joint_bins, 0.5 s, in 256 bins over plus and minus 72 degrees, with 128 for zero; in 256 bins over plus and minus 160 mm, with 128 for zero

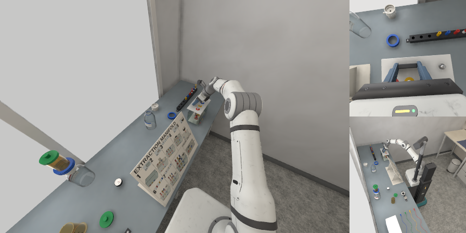R joints -28 55 59 34 56 -79, 680 440 179, -2 51 -86, 100 1 -2, 50. Torso joints 523. Base. Head 33 46. Camera -7 193 755, 58 37 -72, 54 -84 0

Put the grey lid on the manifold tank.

128 129 128 128 127 127 92 128 128 128 128 128 128
